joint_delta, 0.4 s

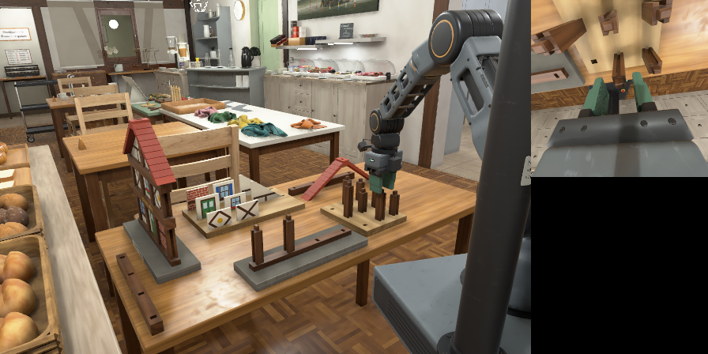R joints 0 34 100 0 46 -22, 534 2 125, 1 0 -100, 38 -93 0, 40. Torso joints 463. Base. Camera -402 496 521, 93 -16 -33, -18 -98 -4

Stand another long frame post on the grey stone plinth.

R500534504500463500460
